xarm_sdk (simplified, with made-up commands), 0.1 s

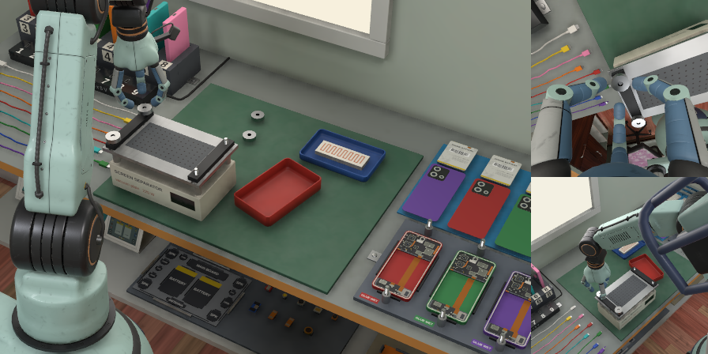R 413 192 166, 1 0 -100, -78 -63 0, 40, tips 0 -28 146, 24 14 147, -24 14 147. Base. Camera -679 -787 1222, 63 40 -66, 52 -85 -2
arm.set_servo_cartesian([413.4, 192.4, 165.9, -179.8, -0.3, -51.2])
arm.set_gripper_position(239)
arm.move_thumb(0.0, -27.8, 146.3)
arm.move_index(24.4, 13.8, 146.6)
arm.move_middle(-24.3, 14.0, 146.8)
base.move(0.0, 0.0, 0.0)

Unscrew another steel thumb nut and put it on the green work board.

arm.set_servo_cartesian([413.5, 191.4, 158.9, -179.8, -0.3, -51.2])
arm.set_gripper_position(238)
arm.move_thumb(0.0, -28.4, 146.5)
arm.move_index(24.3, 13.8, 146.6)
arm.move_middle(-24.6, 14.2, 146.9)
